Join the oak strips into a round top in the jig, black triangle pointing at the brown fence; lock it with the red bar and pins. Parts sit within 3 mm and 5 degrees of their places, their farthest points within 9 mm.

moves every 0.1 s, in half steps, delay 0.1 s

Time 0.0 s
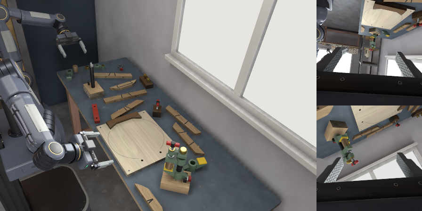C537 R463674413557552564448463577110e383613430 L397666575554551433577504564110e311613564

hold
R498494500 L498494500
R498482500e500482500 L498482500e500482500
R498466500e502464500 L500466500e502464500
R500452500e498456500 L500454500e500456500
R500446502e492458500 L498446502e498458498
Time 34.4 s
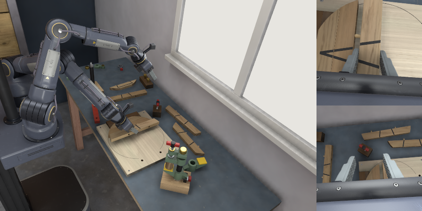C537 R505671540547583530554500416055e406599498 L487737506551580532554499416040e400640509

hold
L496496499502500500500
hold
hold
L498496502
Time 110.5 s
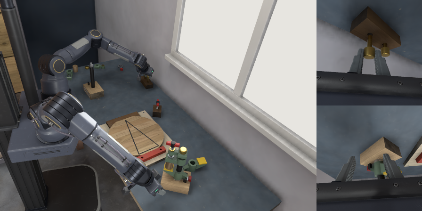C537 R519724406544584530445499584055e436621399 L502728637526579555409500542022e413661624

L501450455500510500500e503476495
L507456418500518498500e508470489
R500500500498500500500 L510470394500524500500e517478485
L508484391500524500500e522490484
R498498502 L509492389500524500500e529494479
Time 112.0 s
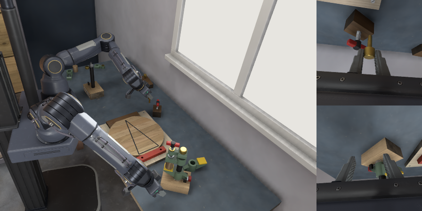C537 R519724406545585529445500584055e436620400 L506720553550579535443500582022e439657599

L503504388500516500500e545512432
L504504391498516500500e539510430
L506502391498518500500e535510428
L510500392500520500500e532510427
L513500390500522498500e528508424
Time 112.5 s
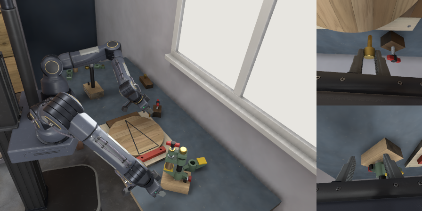C537 R519724406545585529445500584055e436621400 L508721522555579526457500590022e449659579

L515500387498522498500e525510419
L516498391498522500500e521514421
L519496390498524500500e514510421
L519498390500524500500e512512415
L518502391500524500500e507518416
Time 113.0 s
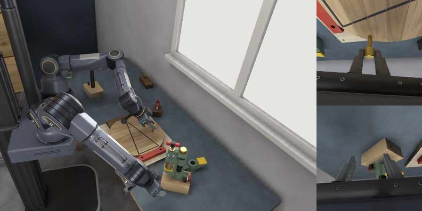C537 R519724406545585529445500584055e436620400 L513721491559580514478500597022e454662557

L519508398498524498500e502514421
L513522425498518498500e500522439
L507526458498510498500
L501518484
hold
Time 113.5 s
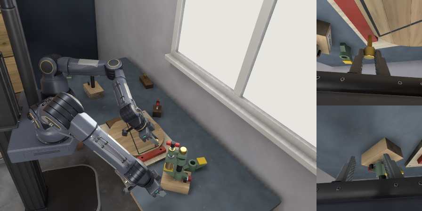C537 R519724406545585529445500584055e436620400 L517727474561579505491500600022e455667543

L497498504500500500500
hold
L502498502
L517498506
L533500509
L531502507
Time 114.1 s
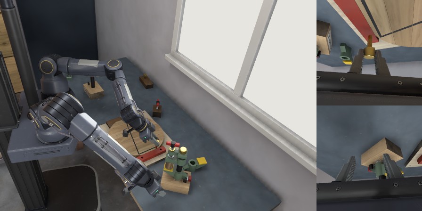C537 R519724406545585529445500584055e436620400 L520727474561579506491500600022e455667543

L522506504
L510508502
L502510502
L498512502
L498514502e501518496
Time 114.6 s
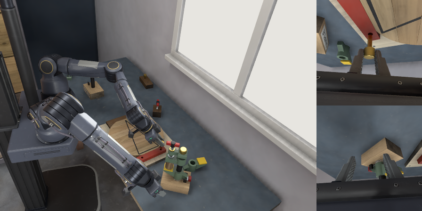C537 R519724406545585529445500584055e436620400 L524730475561579506491500600022e454669541

L498516500
L498518500
L498514500
L496514501500500500510
L496512501500500500509
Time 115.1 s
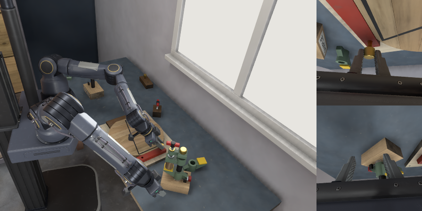C537 R519724406545585529445500584055e436620400 L524734475561579506491500600022e454672541

L498510502
L498506502
hold
hold
L498498502
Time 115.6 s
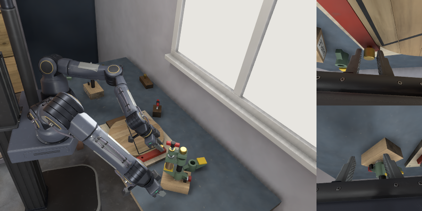C537 R519724406545585529445500584055e436620400 L524737475561579506491500600031e454673540

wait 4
L497498504
hold
hold
hold
L498476502
L498456500500500500483
L500458500e500486498
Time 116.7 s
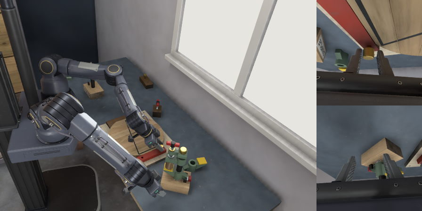C537 R519724406545585529445500584055e436620400 L524734475561579506491500600031e454670541

L502474500
hold
hold
hold
L498498502500500500486
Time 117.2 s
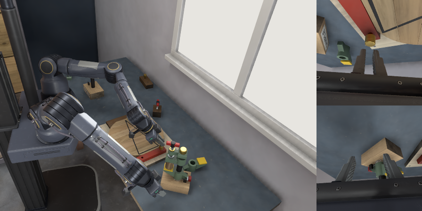C537 R519724406545585529445500584055e436620400 L525729475561579506491500600014e454670541

hold
hold
hold
L498502502
L498510502
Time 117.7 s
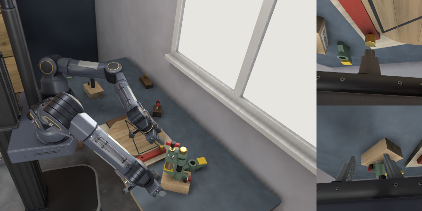C537 R519724406545585529445500584055e436620400 L525729475561579506491500600000e454670541

L497518504
L497520504
L498522502
L494524501
L492524500
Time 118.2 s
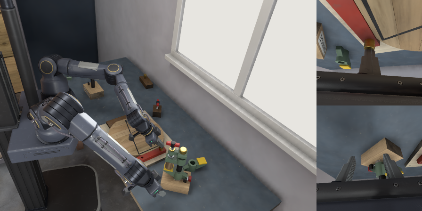C537 R519724406545585529445500584055e436620400 L525734475561579506491500600000e454672540

L491530502
L489534502
hold
hold
hold
L493514503e501514494
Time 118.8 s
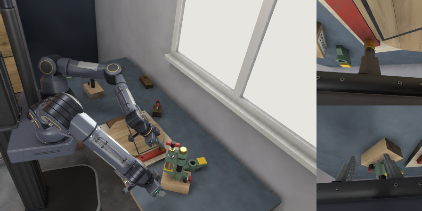C537 R519724406545585529445500584055e437621400 L525734475563577505491501600000e454672541

L498492502e500502498
L500468502e501486496
L499446506e501474504
L491456525500496500500
L488480549500492500537
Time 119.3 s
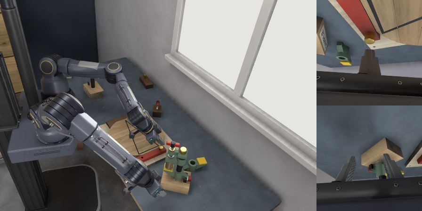C537 R519724406545585529445500584055e437620399 L525727476561579506491500600000e455668543

L486488577500490500500
L484488599500486500500e500488580
L481486610500484500500e493488591
L479484610500484502500e490490586
L480484606500484502500e485484581
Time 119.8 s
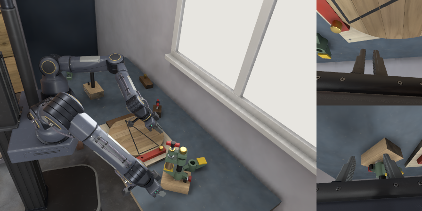C537 R519724406545585529445500584055e436620400 L521724500560579513479500598029e454664565

L482486607500484500500e479482579
L481486610500484500500e475484579
L479484612502484500500e472486578
L479484610502484500500e469484571
L480486608500484500500e463482572
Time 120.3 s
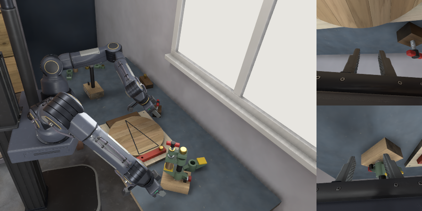C537 R519724406545585529445500584055e436620400 L516720529557579522465500594037e446659587

L480486608500482500500e459484569
L478484608500482500500e458486563
L477486610500482502500e454486562
L477488610500482502500e453490558
L477492610500480500500e449492557
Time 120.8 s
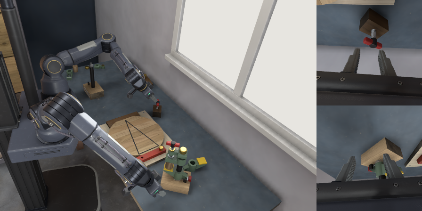C537 R519724406545585529445500584055e436620400 L511716558552580530450500587037e434655605

L478496608500480500500e451490549
L480498608500480500500e452490543
L479502610500480500500e453496541
L479506610502480500500e456500536
L481506610502478500500e459498530
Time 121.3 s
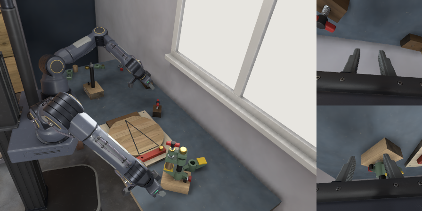C537 R519724406545585529445500584055e436621400 L505716588546580540435500576037e420653617

L482508609500478500500e459506530
L480508606500480500500e462506527
L480512608500478500500e465506523
L481512610500478498500e469510520
L482512607500478498500e472508517
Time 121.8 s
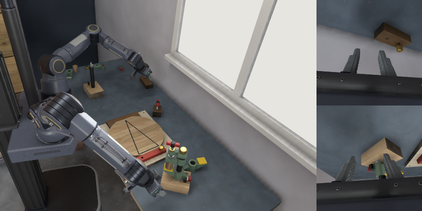C537 R519724406545585529445500584055e436620400 L501719618536580548421500561037e410654624

L480514608500478500500e479514514
L480514606500480500500e485516511
L482518596500482500500e488518510
L485522574500484500500e497520505
L490524547500490500500e502518502
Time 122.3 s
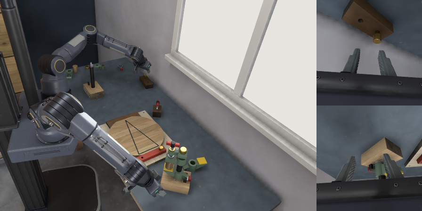C537 R519724406545585529445500584055e436621400 L496724646526580554410500545037e405658627

L496516520e504514501
hold
hold
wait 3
L498498498
hold
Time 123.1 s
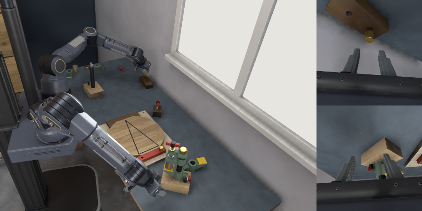C537 R519724406545585529445500584055e436621400 L496727650525580555409500542037e406660627

hold
hold
L498518500
L498538500
L500544500500500498500
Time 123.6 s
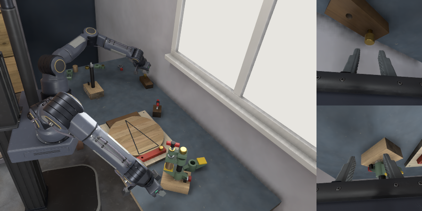C537 R519724406545585529445500584055e436621400 L496731649525580555409499542037e406662627

L500538500
L498522500e504522501
Le502512500
L498500500
L498500500500500500479
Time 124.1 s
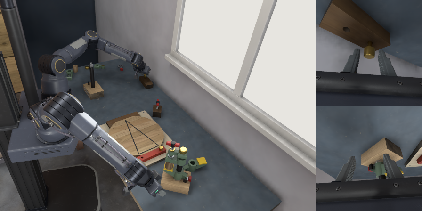C537 R519724406545585529445500584055e436621400 L496737649526580555409500542037e407665628

L498498500
hold
hold
hold
hold
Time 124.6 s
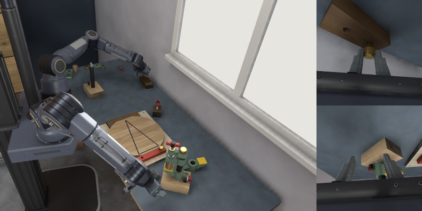C537 R519724406545585529445500584055e436621400 L496737649525580555409500542022e407665627

hold
L498492500
L498482500
L498468500
L498458500
L498450498e496478499
L500444490e494478499
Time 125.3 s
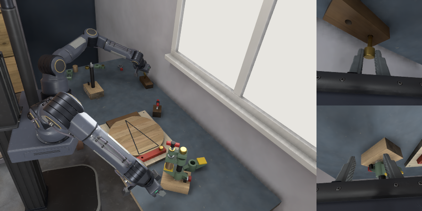C537 R519724406545585529445500584055e436620400 L496729649525580555409500542022e406660627

L501448455500506500500e499472496
L503454417502514500500e502466492
L504466395500516500500e513474488
L505478389500518500500e519480486
L505486387500518500500e524486484
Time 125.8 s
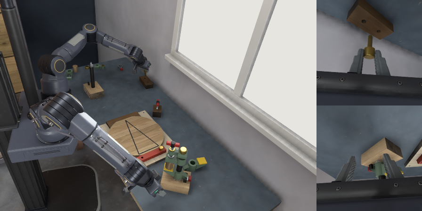C537 R519724406545585529445500584055e436621400 L497718631531579552414500551022e407653625

L505488389500518500500e530492482
L504490384498518500500e535496479
L504490384500518500500e540496476
L505492389500518500500e543498472
L505492387500518500500e548500467
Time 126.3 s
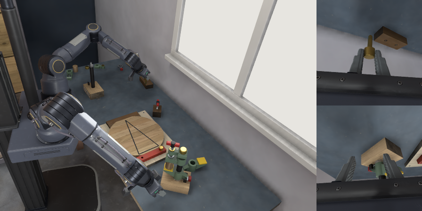C537 R519724406545585529445500584055e436621400 L499715599540579547424500565022e417651619

L505494389500518500500e548502465
L503494386498518500500e552502458
L503496386498518500500e553504454
L503496386500518500500e553506450
L504498391500518500500e552508445
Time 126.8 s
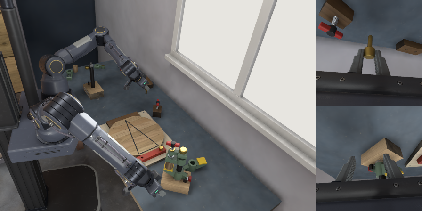C537 R519724406545585529445500584055e436621400 L500714568547579539436500577022e431652607

L503500386500520500500e554510438
L503500386500518500500e550508435
L503500386498518500500e547508430
L503502388498518500500e543510429
L503502388500518500500e540510427
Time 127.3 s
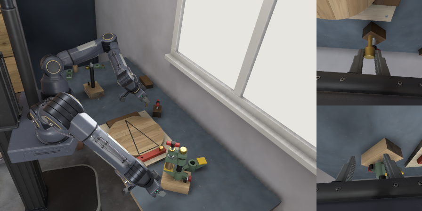C537 R519724406545585529445500584055e436620400 L502714537553580530450500587022e444654589

L503504386500520500500e537512420
L503504388500520500500e531512419
L503506388498518500500e527514418
L501508386498518498500e522512413
L501508386500518498500e518516414
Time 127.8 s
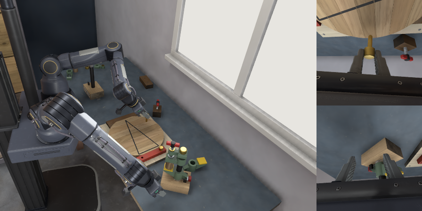C537 R519724406545585529445500584055e436620400 L503716505557580521466500594022e452657566

L501508386500518500500e512516411
L502508390498518500500e507514409
L501512388498520500500e502520411
L501516388498520500500e497520407
L502522394498518498500e492522409
